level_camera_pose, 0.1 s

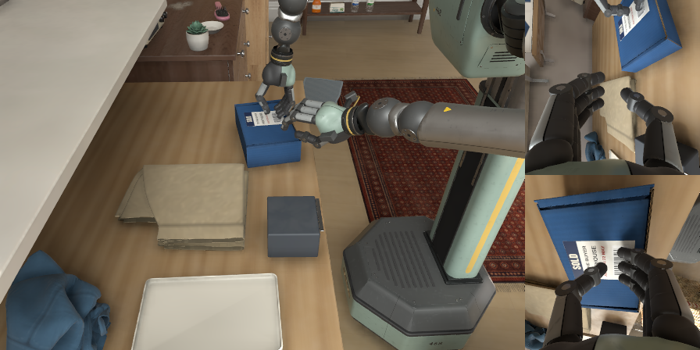R 22 626 1061, -14 99 -2, 97 14 18, 15, tips 0 -17 145, 23 16 146, 0 16 147, -23 16 147. L 71 537 826, -70 45 55, 49 87 -8, 23, tips 0 21 145, 23 -20 147, 0 -20 147, -23 -20 147. Base. Camera 721, -1 64 77, 100 1 0
R505657515486599498597514518015t500500500i500500500m500500500r500500500 L518634456430545555549587492023t500500500i500500500m500500500r500500500 B500500500

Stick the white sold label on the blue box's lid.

R506659515486599498597514518016r500501500 L518634456430545555549587492024
